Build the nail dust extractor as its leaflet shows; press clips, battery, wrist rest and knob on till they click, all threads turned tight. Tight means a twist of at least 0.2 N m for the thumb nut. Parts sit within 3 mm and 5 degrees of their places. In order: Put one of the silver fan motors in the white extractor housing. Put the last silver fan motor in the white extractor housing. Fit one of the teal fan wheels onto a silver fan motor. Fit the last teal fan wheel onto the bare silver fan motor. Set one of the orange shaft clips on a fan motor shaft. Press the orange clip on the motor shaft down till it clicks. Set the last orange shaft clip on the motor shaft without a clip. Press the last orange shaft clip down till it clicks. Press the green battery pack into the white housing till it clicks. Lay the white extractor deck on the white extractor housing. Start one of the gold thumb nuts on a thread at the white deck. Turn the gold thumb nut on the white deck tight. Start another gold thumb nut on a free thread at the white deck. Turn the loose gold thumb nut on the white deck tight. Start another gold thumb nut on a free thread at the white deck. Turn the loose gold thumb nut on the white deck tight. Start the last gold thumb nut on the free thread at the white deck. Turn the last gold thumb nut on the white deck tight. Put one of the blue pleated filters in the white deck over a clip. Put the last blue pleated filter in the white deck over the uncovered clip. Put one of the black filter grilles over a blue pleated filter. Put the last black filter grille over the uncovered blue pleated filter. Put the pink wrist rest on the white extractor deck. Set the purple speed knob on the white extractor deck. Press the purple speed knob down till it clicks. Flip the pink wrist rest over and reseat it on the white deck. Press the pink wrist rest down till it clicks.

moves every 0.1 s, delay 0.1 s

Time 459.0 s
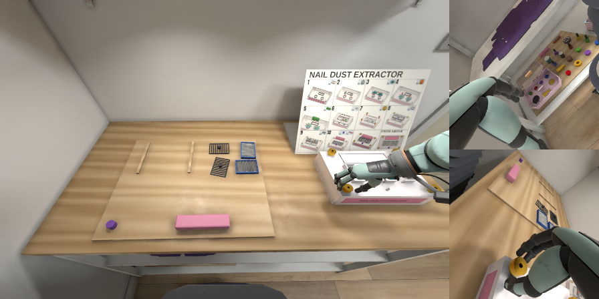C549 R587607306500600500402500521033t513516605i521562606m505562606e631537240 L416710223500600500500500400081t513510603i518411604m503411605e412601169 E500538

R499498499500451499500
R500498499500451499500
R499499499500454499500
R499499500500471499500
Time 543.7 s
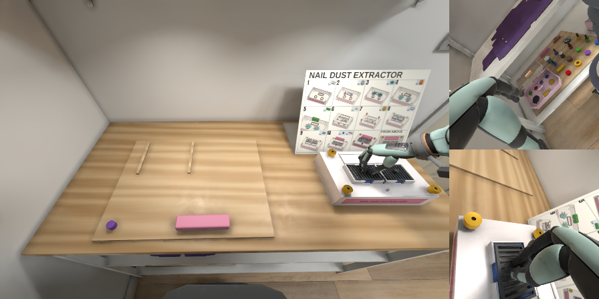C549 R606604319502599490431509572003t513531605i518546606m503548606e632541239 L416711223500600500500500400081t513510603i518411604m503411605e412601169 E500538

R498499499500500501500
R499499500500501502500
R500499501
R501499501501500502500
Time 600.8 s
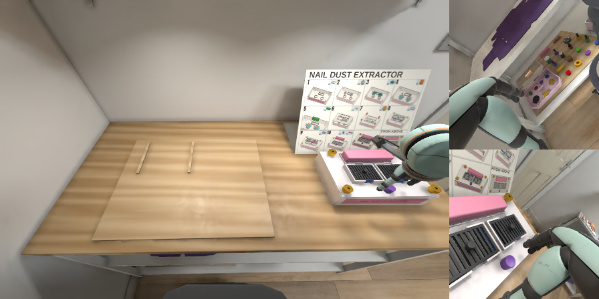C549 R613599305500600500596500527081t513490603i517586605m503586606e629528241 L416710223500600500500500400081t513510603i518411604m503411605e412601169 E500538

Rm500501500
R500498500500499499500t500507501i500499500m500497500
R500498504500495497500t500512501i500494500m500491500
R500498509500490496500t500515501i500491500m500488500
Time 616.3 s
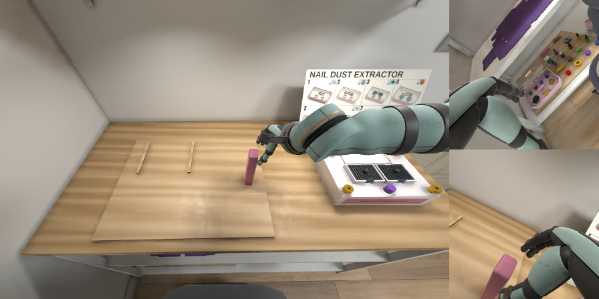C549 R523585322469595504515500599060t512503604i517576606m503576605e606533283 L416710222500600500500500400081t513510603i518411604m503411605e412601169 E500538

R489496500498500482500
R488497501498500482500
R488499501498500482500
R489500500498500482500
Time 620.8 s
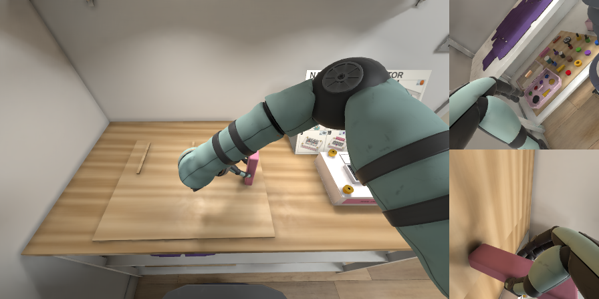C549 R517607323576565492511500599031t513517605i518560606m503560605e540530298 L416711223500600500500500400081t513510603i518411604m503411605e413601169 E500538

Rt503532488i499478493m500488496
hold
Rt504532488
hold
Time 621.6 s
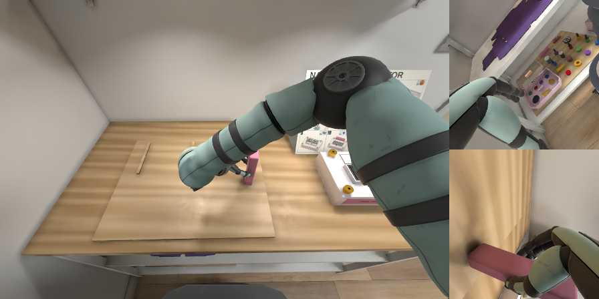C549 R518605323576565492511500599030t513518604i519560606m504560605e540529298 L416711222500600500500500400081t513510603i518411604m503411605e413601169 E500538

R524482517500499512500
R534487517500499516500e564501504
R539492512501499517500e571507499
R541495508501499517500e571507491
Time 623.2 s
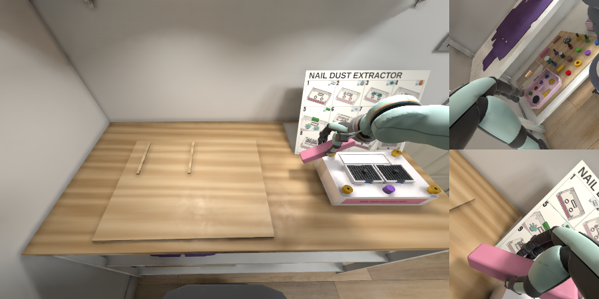C548 R579595335492600497502503600030t513518604i519560606m504560605e625532255 L416711223500600500500500400081t513510603i518411604m503411605e412601169 E500538

R541496501501500518500
R541497502502499517500
R541498502502499516500
R541500501501500516500
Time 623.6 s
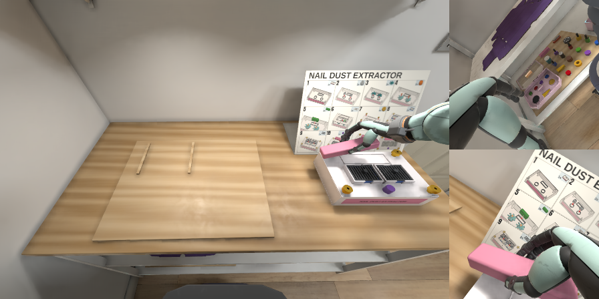C548 R596594336466594498501502600030t513518604i519560606m504560605e629532245 L416711223500600500500500400081t513510603i518411604m503411605e412601169 E500538

R538502501501500516500
R526504502502499513500t505532488i498478492e503519501
R516505501502499509500e505528499
R513506499501500507500e505529496
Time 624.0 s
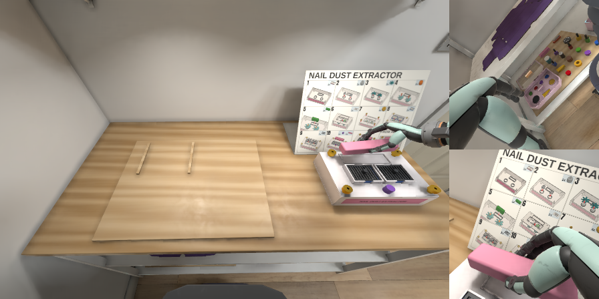C548 R611595337445584500500500600030t513518604i518560606m504560605e630537245 L416711223500600500500500400081t513510603i518411604m503411605e412601169 E500538

R512506499501501507500e503528498 Le500500500
R511507499501500506500e501527499
R509511498500500504500e500523500
R504514498e500520502
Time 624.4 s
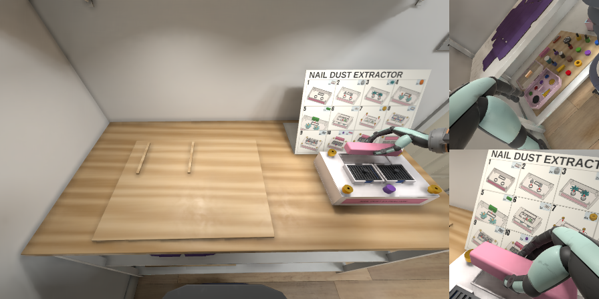C548 R617599337437578501500499600029t515517605i516560605m503559605e631550244 L416711223500600500500500400081t513510603i518411604m503411605e412601169 E500538

R500508500t501533488e500511502
hold
hold
hold
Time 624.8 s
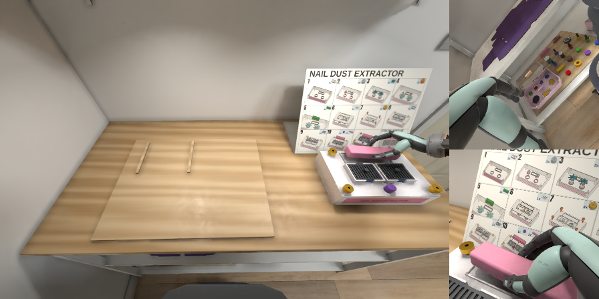C549 R618602336436577500500499600030t515517605i516560605m503559605e631554244 L416710222500600500500500400081t513510603i518411604m503411605e412600168 E500538

hold
hold
Rt501533488
hold
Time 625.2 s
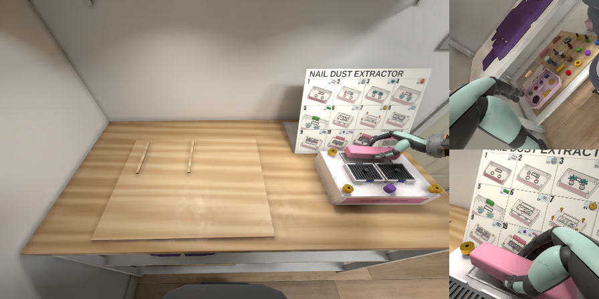C549 R618602336436577500500499600030t515517605i516560605m503559605e631554244 L416710222500600500500500400081t513510603i518411604m503411605e412600168 E500538

R498497499
hold
Rt501532488
hold
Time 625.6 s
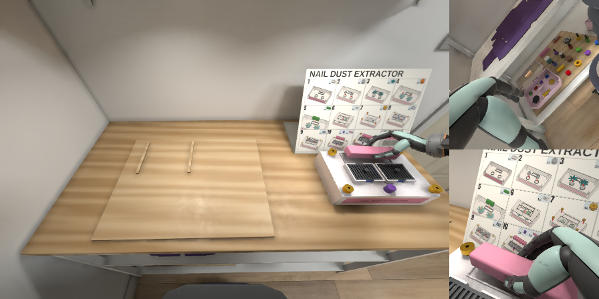C549 R618602336436577500500499600030t514517605i516560605m503559605e631554244 L416710222500600500500500400081t513510603i518411604m503411605e412600168 E500538

R499499499501499499500
R498501499501498499500
R497502499500497499500
R498502500500497498500e498510502
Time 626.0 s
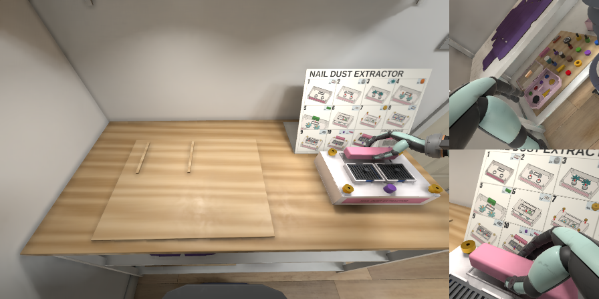C549 R618603336437577500498499600030t513517605i516560605m503559605e631554244 L416710222500600500500500400081t513510603i518411604m503411605e412600168 E500538

R498502500500498498500
R499502499
R499502498
R499501499e500508501
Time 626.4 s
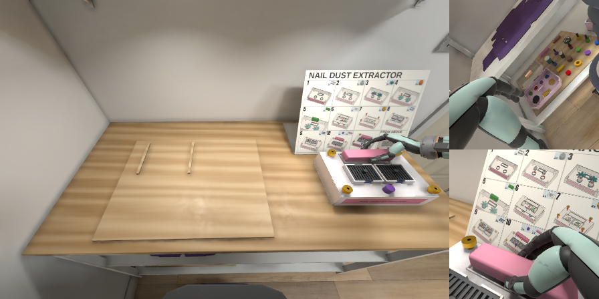C548 R618606337438579498495499600030t513517605i516560605m503559605e631558245 L416711223500600500500500400081t513510603i518411604m503411605e412601169 E500538

R499500499
R499499499500500500500
hold
hold
Rt500522494i501486496m500493498
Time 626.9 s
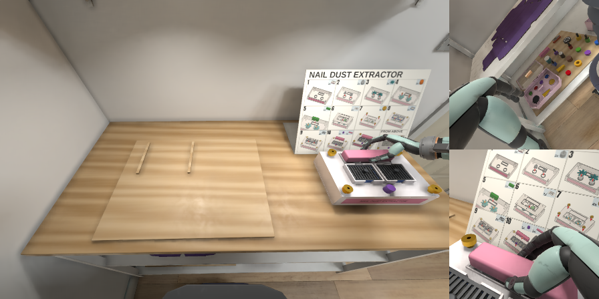C549 R618606337438578498495499600030t512517605i516559605m503559605e630560245 L416710223500600500500500400081t513510603i518411604m503411605e412601169 E500538

Rt500505499i500497499m500498499
Rt500499500i500501500m500501500
Rt501499500i499501500m500501500e500504501
Rt501499500i499502500m500502500
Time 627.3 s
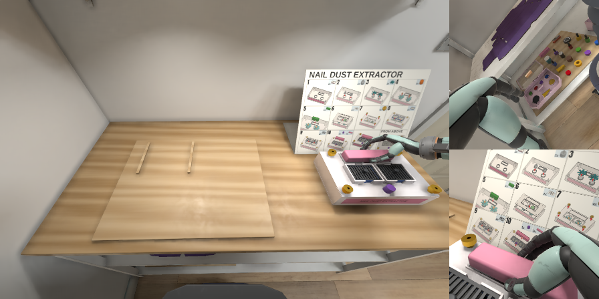C549 R618606337438578498495499600033t512515605i517561605m503561605e630560245 L416710223500600500500500400081t513510603i518411604m503411605e412601169 E500538

Rt500499500i500502500m500502500
Rt500494499i500507500m500506500
Rt500495500i501505500m500505500
Rt500498500i501503500m500503500
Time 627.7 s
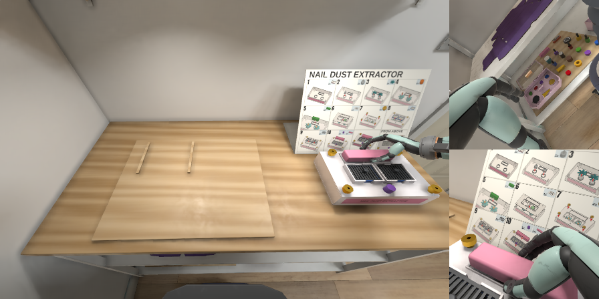C549 R618606337438578498495499600041t512511604i516565605m503565605e630561245 L416710223500600500500500400081t513510603i518411604m503411605e412601169 E500538

Rt500501500i501500500
Rt501502500
hold
R499497499t500501500e500504501
R499496499e499506498
R500494499e500503499
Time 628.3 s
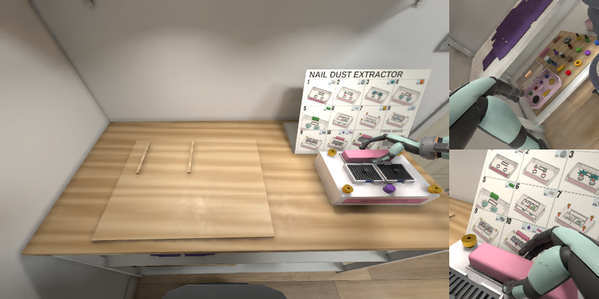C549 R617606337438578498495499600042t513512604i518567605m503566605e630561245 L416710223500600500500500400081t513510603i518411604m503411605e412601169 E500538

R499490499e500500498
R499487499500500499500e501498498
R499486498500500495500e502494496
R498488497500500491500e503489494
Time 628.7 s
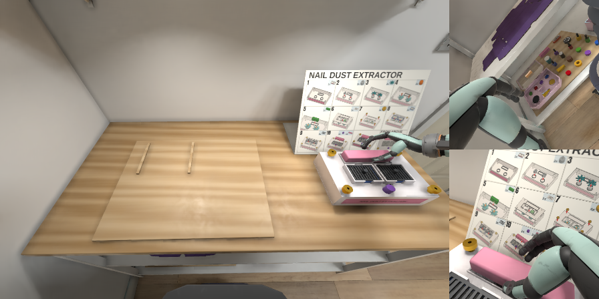C548 R618603337438579498495499600042t513512604i518567605m503566605e630562244 L416710223500600500500500400081t513510603i518411604m503411605e412601169 E500538

R497489495501501487500e504484489
R497491493501501484500e504478488
R497493492501501483500
R497496492500501483500
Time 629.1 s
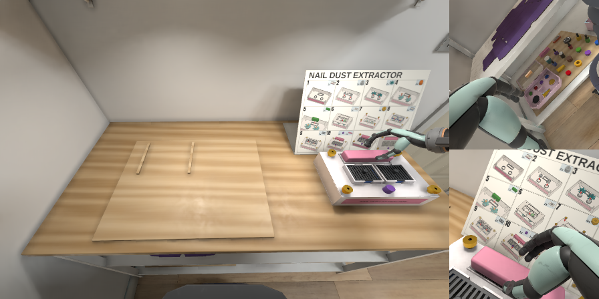C548 R617600335454589499496499600042t512512604i518567605m503566605e632555240 L416711223500600500500500400081t513510603i518411604m503411605e412601169 E500538

R497498493500501483500
R498498493500501483500
R498499492500501484500
R497499492500501485500
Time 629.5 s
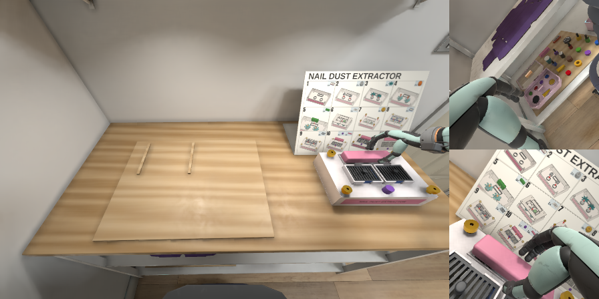C548 R618600333479598500498500600042t512512604i518567605m503566605e632545238 L416711223500600500500500400081t513510603i518411604m503411605e412601170 E500538

R497501494501501486500
R498504496501501490500
R499504498500500495500
R500504499
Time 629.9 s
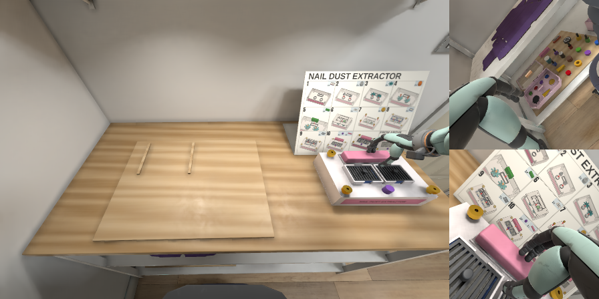C548 R617602330499600501500499600042t512512604i518567605m503566605e632541237 L416711223500600500500500400081t513510603i518411604m503411605e412601170 E500538

R500504499
R499505499
R499508499
R500511499
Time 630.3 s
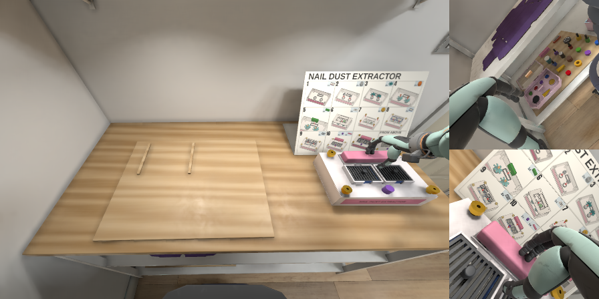C548 R618604331500600501499499600042t512512604i517566605m503566605e633542237 L416711223500600500500500400081t513510603i518411604m503411605e412601170 E500538

R500513499m501501501
R500514499
R500515499i501501501
hold
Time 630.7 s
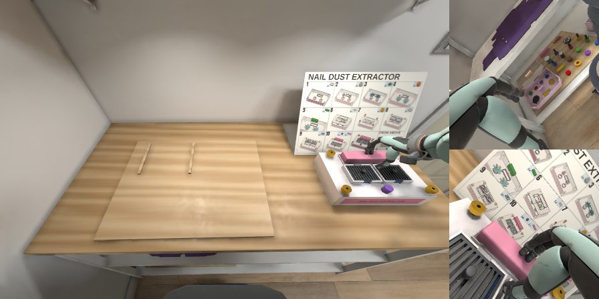C548 R618604332500600504500496600042t512512604i517566605m503566604e633543238 L416712224500600500500500400081t513510603i518411604m503411605e413602171 E500538

hold
Rm502502502
Re502520500
Re503533496
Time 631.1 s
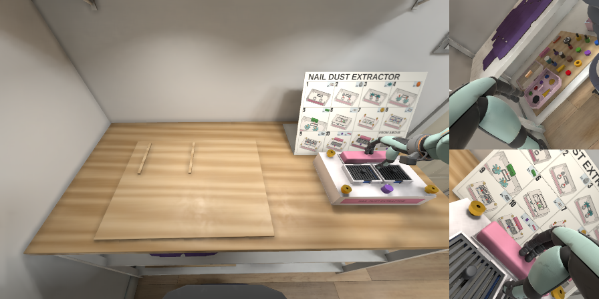C548 R618604332500600504500496600041t512512604i517566605m503566604e633543238 L416712224500600500500500400081t513510603i518411604m503411605e413602171 E500538

Ri502502502e502542496
Re500547496
Rm501503502e496553500
Re492554502
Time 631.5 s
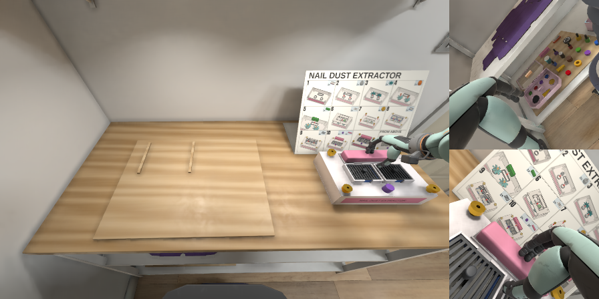C548 R618603331500600505500495600041t512512604i517566606m504566605e634555235 L416711224500600500500500400081t513510603i518411604m503411605e413601170 E500538

Re488553505
Ri502502500m500502501e483552508
R500513500t500498500i502505500m500505501e482545510
R500505500t500492500i502512500m500512501e489523509
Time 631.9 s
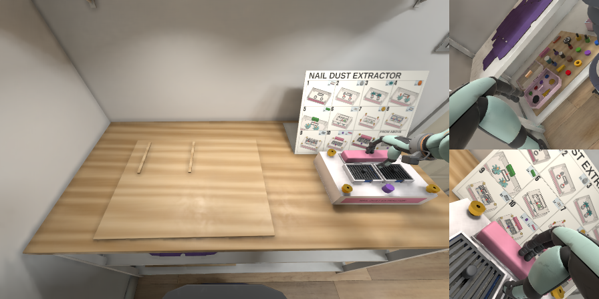C548 R618603331500600504500496600043t512512604i518567606m504567605e630577236 L416711224500600500500500400081t513510603i518411604m503411605e413601170 E500538

R500496500t500486500i503519499m499520500
R500487501t500483500i502526496m499527498
R502477499498498500500t500484499i499516497m499522497
R509469494499493500500i498505499m500507499
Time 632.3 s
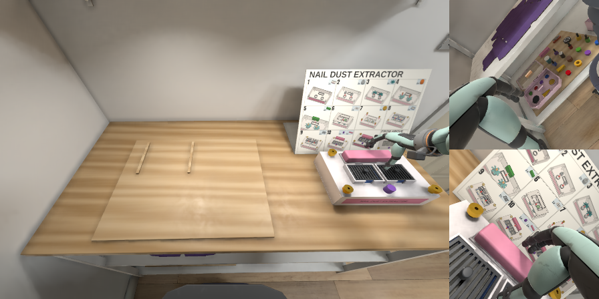C549 R618600329500600501499499600080t512496605i520589604m504589605e627580237 L416710222500600500500500400081t513510603i518411604m503411605e412601168 E500538

R516465489500487500500i498498501m500498501
R523467486500483500500m500495501e505485498
R529470485500481500500e504487500
R532474484500481500500e504485501
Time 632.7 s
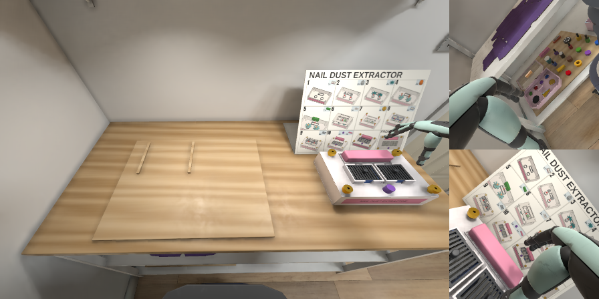C548 R626586325500600501479499598081t512489603i518590604m504591605e630573237 L416710223500600500500500400081t513510603i518411604m503411605e412601169 E500538

R533477483500481499500e504482502
R533478482500482499500e502484507
R532480482499483499500e501484511
R526484485499485499500
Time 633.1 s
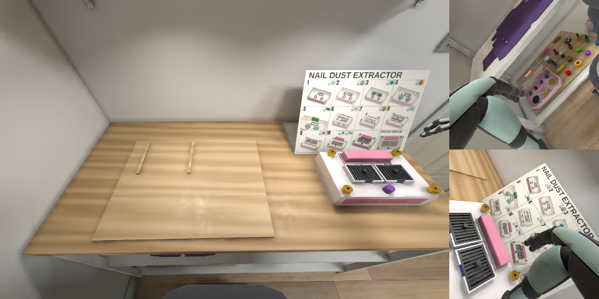C548 R641577318499600501452499588081t512489603i518590604m504590605e631566238 L416711223500600500500500400081t513510603i518411604m503411605e412601169 E500538

R519487489500489499500
R510492494
R502497498499499500500
R499498499
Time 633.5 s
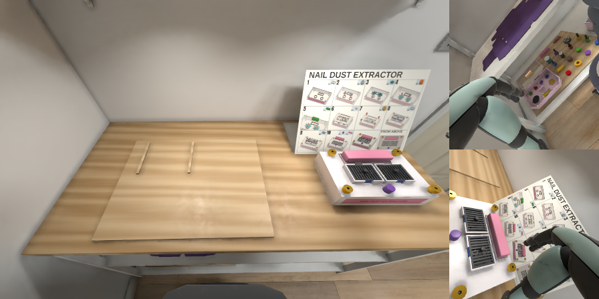C549 R648572314500600501441499580081t512489603i518590604m504590605e631560241 L416710223500600500500500400081t513510603i518411604m503411605e412601169 E500538

hold
hold
hold
hold
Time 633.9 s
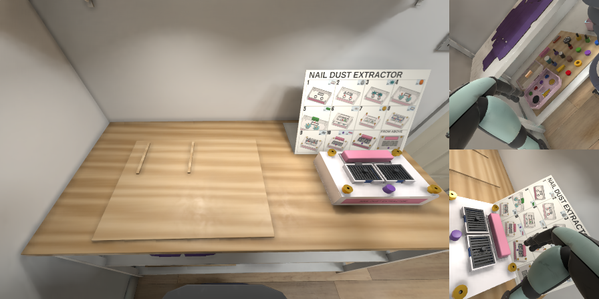C549 R648572314499600500440499580081t512489603i518590604m504590605e631560241 L416710223500600500500500400081t513510603i518411604m503411605e412601169 E500538

hold
hold
hold
hold
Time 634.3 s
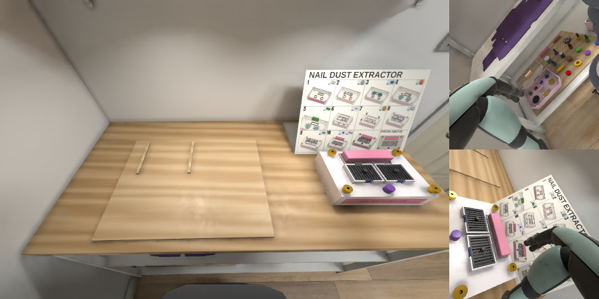C549 R648572314500600500441499580081t512489603i518590604m504590605e631560241 L416710223500600500500500400081t513510603i518411604m503411605e412601169 E500538

done
